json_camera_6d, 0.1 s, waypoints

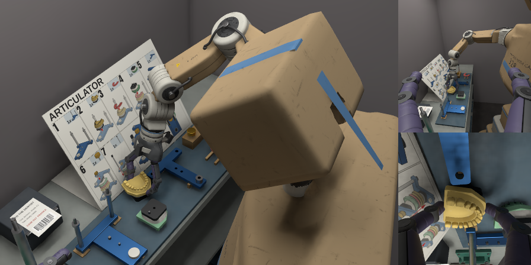R -159 138 1344, -24 86 46, 72 47 -50, 56, tips 0 -36 146, 0 36 147. L -246 140 671, 44 -56 70, 90 32 -30, 126, tips 0 75 146, 0 -74 147. Base. Camera 1065, 1 -73 -68
{"right": {"position": [-0.159, 0.138, 1.344], "rotation": [0.648, -0.209, 0.733, 0.723, 0.474, -0.504], "gripper": 0.056, "thumb": [0.000, -0.036, 0.146], "index": [0.000, 0.036, 0.147]}, "left": {"position": [-0.246, 0.140, 0.671], "rotation": [0.055, -0.765, -0.642, 0.897, 0.320, -0.305], "gripper": 0.126, "thumb": [0.000, 0.075, 0.146], "index": [0.000, -0.074, 0.147]}, "base": [0.000, 0.000, 0.000]}

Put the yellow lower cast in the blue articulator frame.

{"right": {"position": [-0.158, 0.116, 1.324], "rotation": [0.649, -0.208, 0.732, 0.720, 0.478, -0.504], "gripper": 0.041, "thumb": [0.000, -0.006, 0.137], "index": [0.000, -0.008, 0.130]}, "left": {"position": [-0.246, 0.140, 0.670], "rotation": [0.056, -0.764, -0.643, 0.897, 0.321, -0.304], "gripper": 0.126, "thumb": [0.000, 0.075, 0.146], "index": [0.000, -0.074, 0.147]}, "base": [0.000, 0.000, 0.000]}
